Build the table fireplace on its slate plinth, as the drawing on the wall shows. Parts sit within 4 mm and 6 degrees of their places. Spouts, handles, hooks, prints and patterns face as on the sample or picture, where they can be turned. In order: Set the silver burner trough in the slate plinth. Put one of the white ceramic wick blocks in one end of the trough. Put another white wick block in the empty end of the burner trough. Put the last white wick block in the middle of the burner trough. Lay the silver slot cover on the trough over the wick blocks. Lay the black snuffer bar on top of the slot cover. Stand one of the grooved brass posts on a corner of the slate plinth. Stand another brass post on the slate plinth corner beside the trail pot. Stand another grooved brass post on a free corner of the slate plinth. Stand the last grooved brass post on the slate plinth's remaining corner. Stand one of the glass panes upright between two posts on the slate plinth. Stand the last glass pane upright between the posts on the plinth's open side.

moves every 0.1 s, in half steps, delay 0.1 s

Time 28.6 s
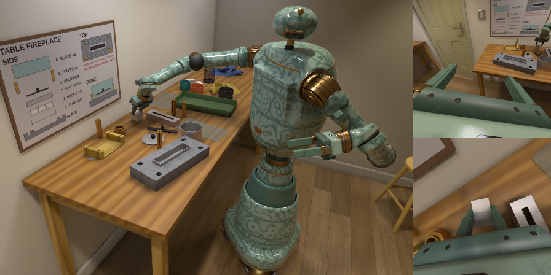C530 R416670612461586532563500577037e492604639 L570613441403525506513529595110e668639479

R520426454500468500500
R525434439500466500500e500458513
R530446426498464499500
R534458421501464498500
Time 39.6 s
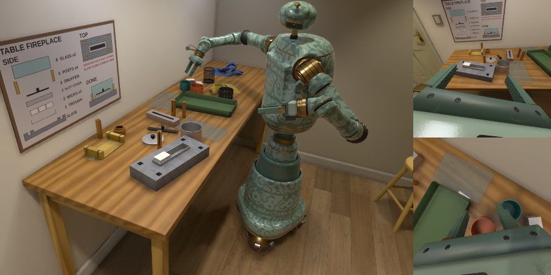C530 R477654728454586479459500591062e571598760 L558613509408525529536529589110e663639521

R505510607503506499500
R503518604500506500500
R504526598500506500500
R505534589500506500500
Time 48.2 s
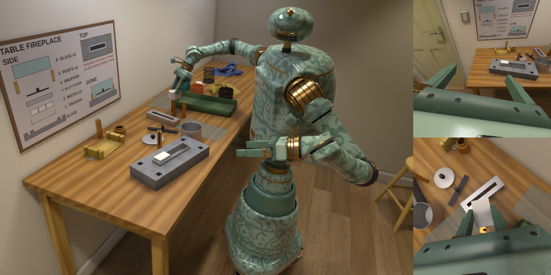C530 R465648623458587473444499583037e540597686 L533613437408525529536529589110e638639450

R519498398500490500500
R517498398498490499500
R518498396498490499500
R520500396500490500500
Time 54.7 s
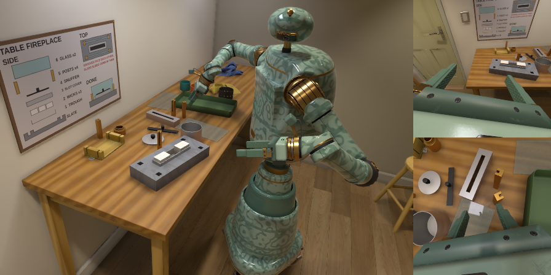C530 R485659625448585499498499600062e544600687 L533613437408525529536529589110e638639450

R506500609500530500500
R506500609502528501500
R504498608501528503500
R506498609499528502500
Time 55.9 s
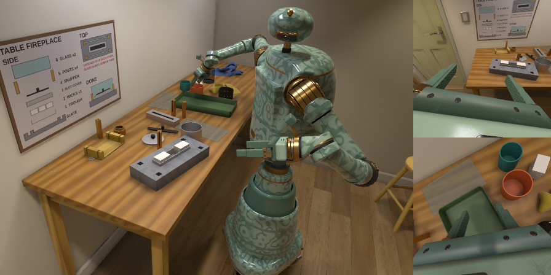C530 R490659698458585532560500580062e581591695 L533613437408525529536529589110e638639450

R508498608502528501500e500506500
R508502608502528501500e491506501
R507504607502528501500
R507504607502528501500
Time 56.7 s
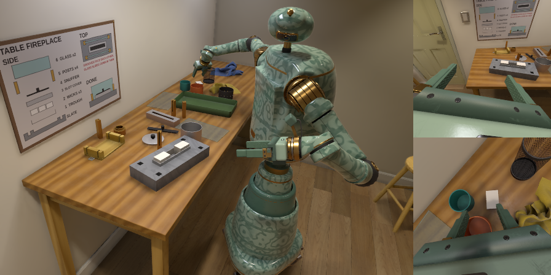C530 R494662745474584547588500548062e574593695 L533613437408525529536529589110e638639450

R505534555502518501500
R502536529502512501500
R500532506
R500518500
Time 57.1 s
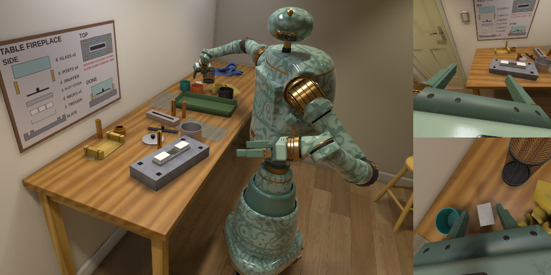C530 R494669755479584550593501537062e565596694 L533613437408525529536529589110e638639450

R501506498
hold
hold
R503518499
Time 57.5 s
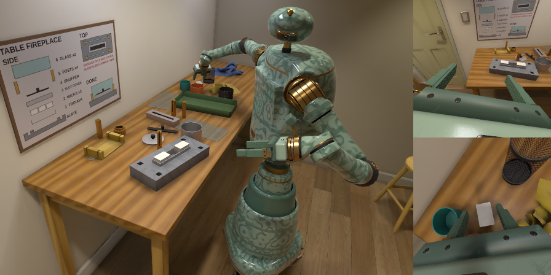C530 R495671755479584550593500538062e564596694 L533613437408525529536529589110e638639450

R505534498501502498500
R505536498
R501528498
R501516498
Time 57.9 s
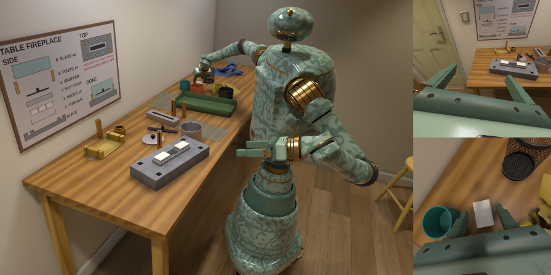C530 R495678754480584551593499537062e560598693 L533613437408525529536529589110e638639450

hold
hold
hold
R500498500500500500468
hold
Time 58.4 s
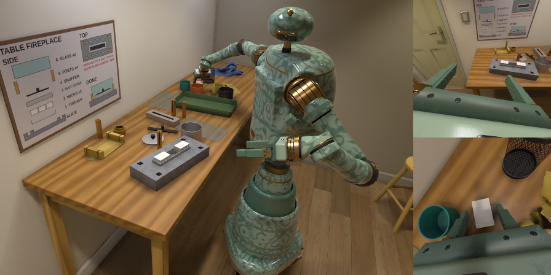C530 R495679754480584551593499537060e560598693 L533613437408525529536529589110e638639450

hold
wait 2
R500500500500500500492
R500484500
R500454500
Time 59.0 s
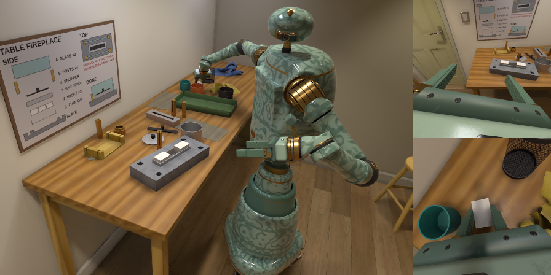C530 R495679754480584551593499537037e560598693 L533613437408525529536529589110e638639450

R501430496500494500500
R499418487500488500500
R496418466500482500500e557490509
R492426441500476500500
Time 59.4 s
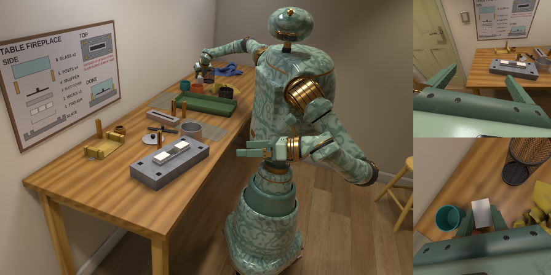C530 R495663752477584550591499542037e571594695 L533613437408525529536529589110e638639450

R490440419499474502500
R489454404498474499500
R489468398498472499500
R488480395498472499500
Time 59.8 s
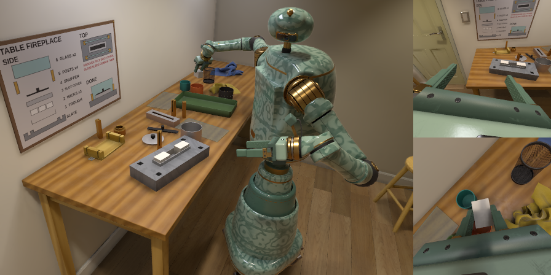C530 R493652737469584545582499557037e579592695 L533613437408525529536529589110e638639450

R488488391498474499500e520496499
R487494388498474499500e511502500
R488496391500472500500e504504500
R490500389498472499500
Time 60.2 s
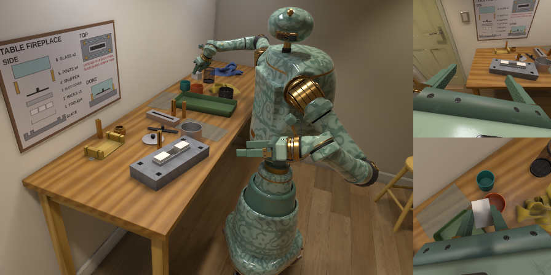C530 R490648710460584537567499574037e584592695 L533613437408525529536529589110e638639450

R489502389498474499500
R489502389498474499500
R489502387498472499500
R490502389498472499500
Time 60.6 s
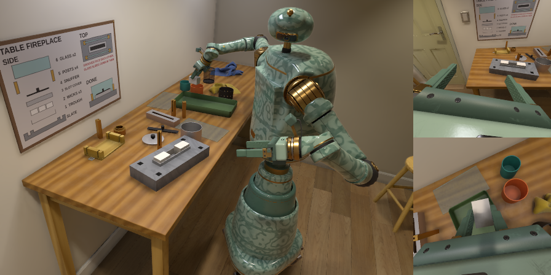C530 R488648689454584530553499585037e581591695 L533613437408525529536529589110e638639450

R490500389498474499500
R489500389499474502500
R490502389500472500500
R490500389498472499500
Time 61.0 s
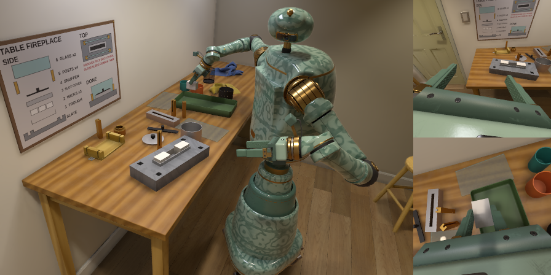C530 R485648665449584520534499594037e573592695 L533613437408525529536529589110e638639450

R490498391498474499500
R492498392500474500500
R492500390500474500500
R490500389498474499500e416514473
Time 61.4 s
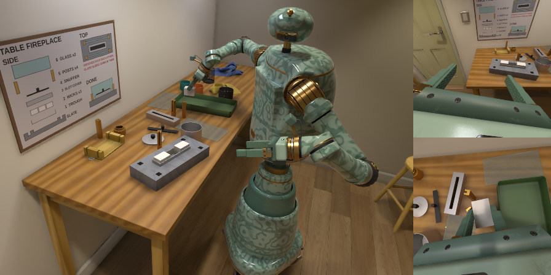C530 R483648641446584509515499599037e557595692 L533613437408525529536529589110e638639450

R490498389497474501500e413504463
R492498392499472502500e417508458
R493500393500472500500e417510449
R494500391498474499500e418508441
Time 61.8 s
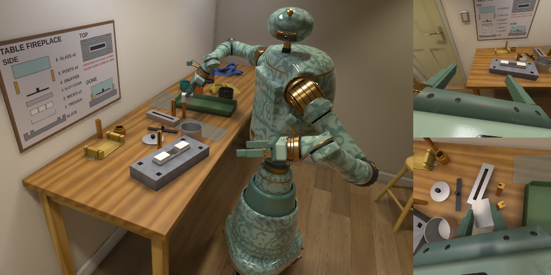C530 R481648613445584496492499600037e533598682 L533613437408525529536529589110e638639450

R492498390500474500500e421508438
R492496392500474500500
R494498391498474499500
R494498391497472501500
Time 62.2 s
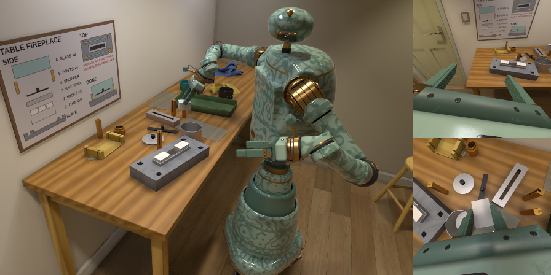C530 R479648592447584487475499597037e520600670 L533613437408525529536529589110e638639450

R493498393499472502500
R493498393500474500500
R494500391498474499500
R493500393497474501500
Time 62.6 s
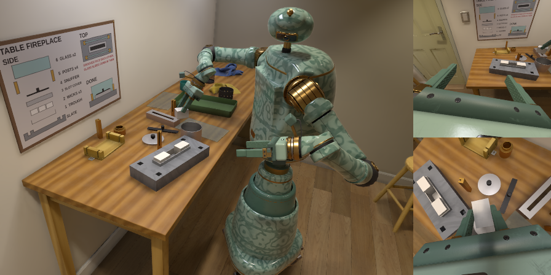C530 R477648568451584477455499590037e508602653 L533613437408525529536529589110e638639450

R493500393497474501500
R493500393500472500500
R493502393499472502500
R493504393497474501500
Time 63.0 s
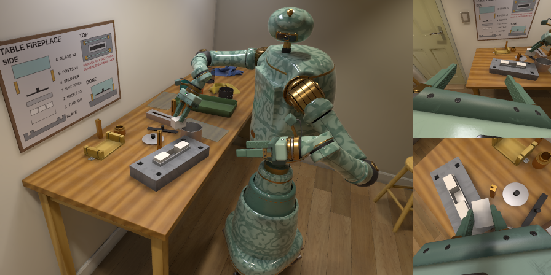C530 R476648540458584466436499577037e500604629 L533613437408525529536529589110e638639450

R495510395498474499500
R493518399497474501500
R495528423497480501500
R496536460499488502500
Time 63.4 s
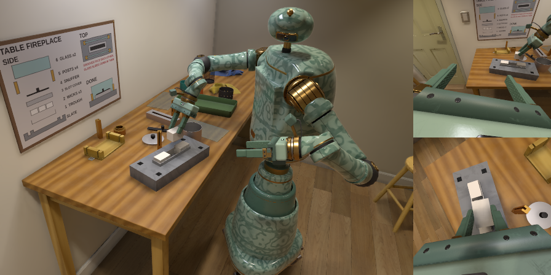C530 R475651520465584459424500564037e499606615 L533613437408525529536529589110e638639450

R498532489
R498514499
R499502502
hold
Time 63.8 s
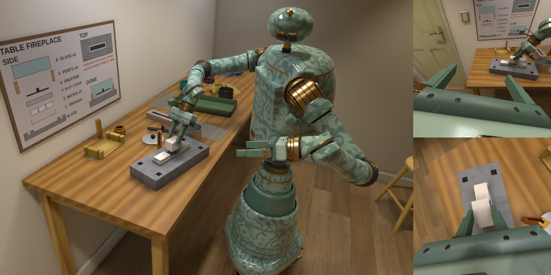C530 R474657514467584457420499560037e500610610 L533613437408525529536529589110e638639450

hold
hold
hold
R499498502
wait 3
R497506501
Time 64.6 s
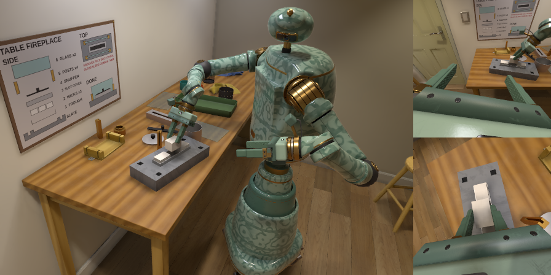C530 R474657514467584457420499560037e500610610 L533613437408525529536529589110e638639450

R493512502
R496510500
R498506499
R500504500
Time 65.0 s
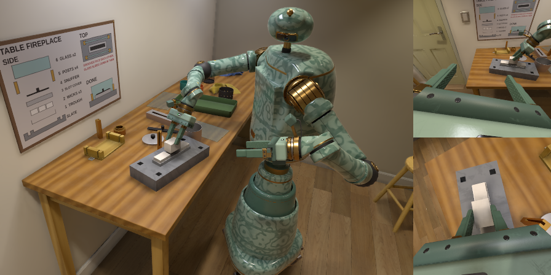C530 R473659514467584457420500560037e501611610 L533613437408525529536529589110e638639450

R502504501
R501506503
R499508502
R500514500
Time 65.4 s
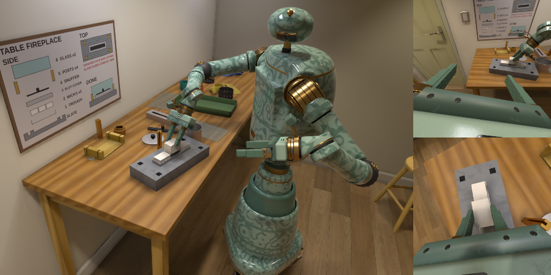C530 R473661515467584457420499560037e501612610 L533613437408525529536529589110e638639450

R503520499
R502526501
R501530503
R500528500
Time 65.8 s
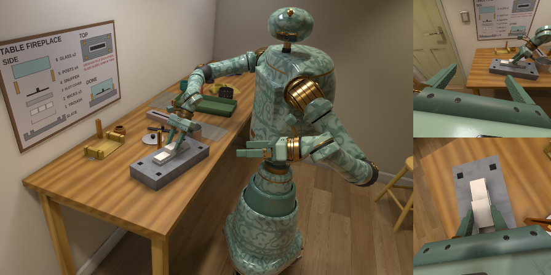C530 R473666515467584457420499560037e502616610 L533613437408525529536529589110e638639450

R500522500
R502512501
R502506501
R500502500
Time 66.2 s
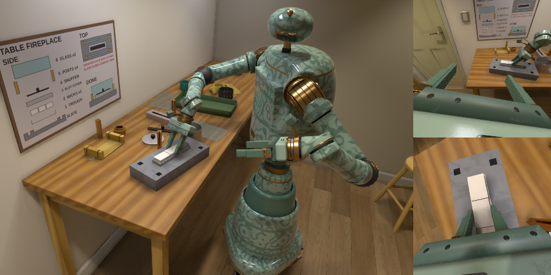C530 R473670514467584457420499560037e502618609 L533613437408525529536529589110e638639450

hold
hold
R500502500498500499540
R500502500498500499540
R499502502500500500539
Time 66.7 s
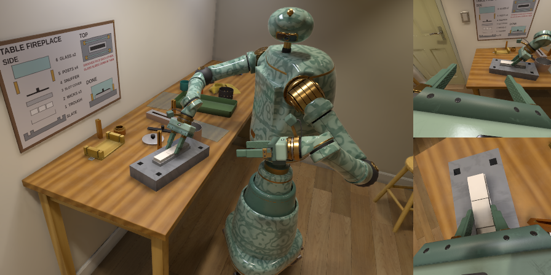C530 R473670514467584456420500560054e502618609 L533613437408525529536529589110e638639450

R500498500
hold
hold
R501490503
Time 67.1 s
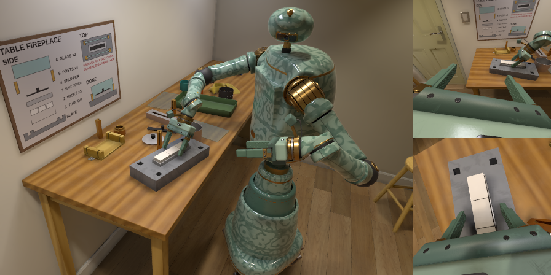C530 R473670514467584457420500560078e503618609 L533613437408525529536529589110e638639450

R501476503
R498462506500504500500
R496454518501512498500
R489452541501524498500
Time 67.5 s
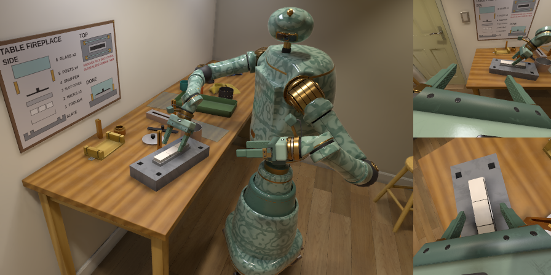C530 R472664515466584457422500562078e502615610 L533613437408525529536529589110e638639450

R480456569503532499500
R476466591503536499500
R474476602501536496500
R474486603501538496500
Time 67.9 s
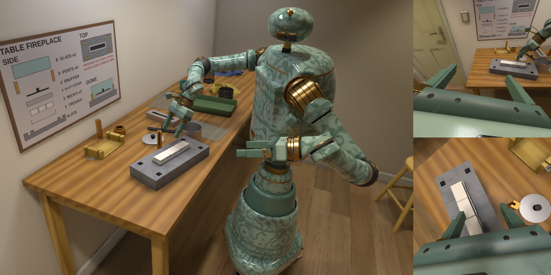C530 R468656532458585468439500579078e500609619 L533613437408525529536529589110e638639450

R474492603503538497500
R473494605503538497500
R474496603503538497500
R476498604501538496500e513470561
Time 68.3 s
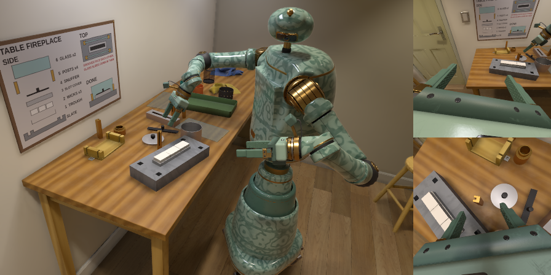C530 R462653557452586483468500595078e502605637 L533613437408525529536529589110e638639450

R475502606501538496500e515466557
R476502604501538496500e518480554
R476504604501538496500
R476506604501538498500
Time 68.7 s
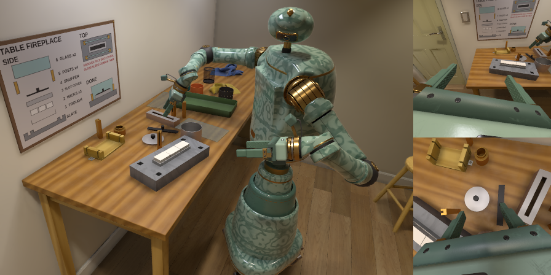C530 R457654580452587498496501600078e506600650 L533613437408525529536529589110e638639450

R478510603501536498500
R479516601501536496500
R478520598501538496500
R479530595501538498500
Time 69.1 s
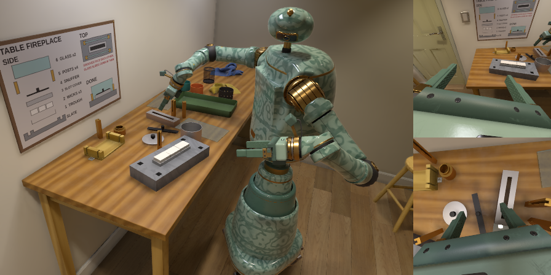C530 R452657603455589511525500597078e512601660 L533613437408525529536529589110e638639450

R481542589501536498500
R486550570501532498500
R494554545501528498500
R498550523500520500500
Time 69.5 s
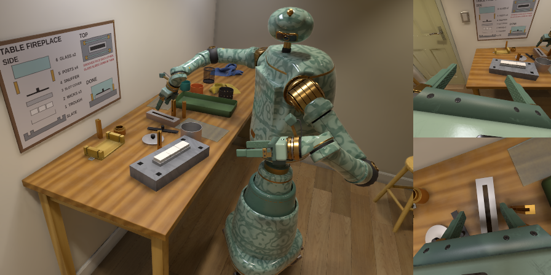C530 R449667618460589521546500589078e514605663 L533613437408525529536529589110e638639450

R499540508500510500500
R502524501
R501510498
hold
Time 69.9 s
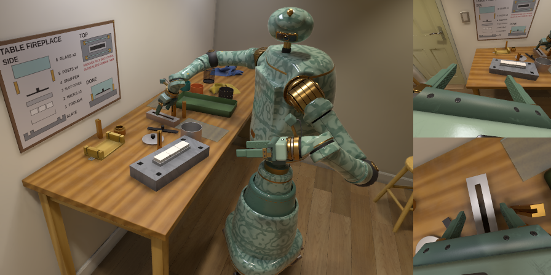C530 R449674619462589524552500585078e514609661 L533613437408525529536529589110e638639450

hold
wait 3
R503498499
hold
hold
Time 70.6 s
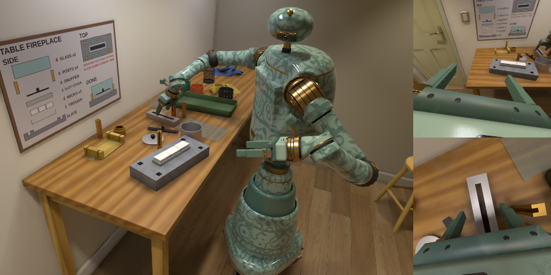C530 R449674619462589524552500586078e514609661 L533613437408525529536529589110e638639450

hold
R499510502
R499522502
R502530501
R502532501e498504495
